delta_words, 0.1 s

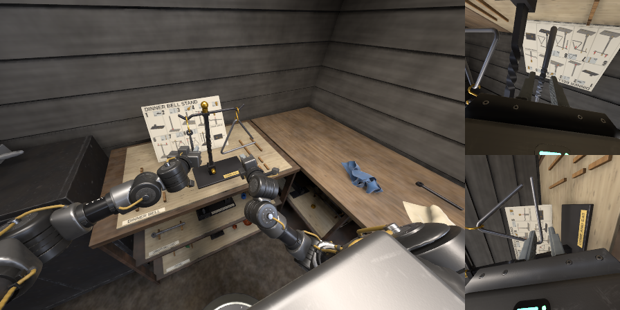R 47 463 497, -25 28 93, 26 94 -21, 24. L -169 408 505, 3 27 96, -100 0 3, 29. Base. Head -23 41. Camera 1397, 0 66 75, 100 0 0

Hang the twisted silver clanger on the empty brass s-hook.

R right 0 tipaway 0 L up 9 near 29 tipaway 1 open 33 B500500500 E500500
